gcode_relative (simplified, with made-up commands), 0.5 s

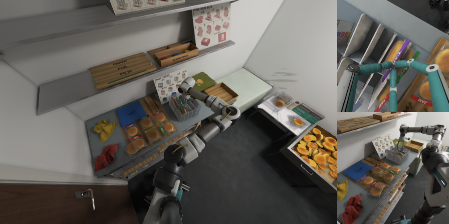R 113 -737 173, -1 0 -100, 66 75 0, 6, tips 0 -7 200, 9 6 200, -9 6 200. Base. Head -68 56. Camera 14 -78 1053, 21 -51 -84, -93 -37 0

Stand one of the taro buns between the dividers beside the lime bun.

G91 G1 X0.2 Y-0.6 Z-27.8 A0.0 B0.0 C0.0 S0.0
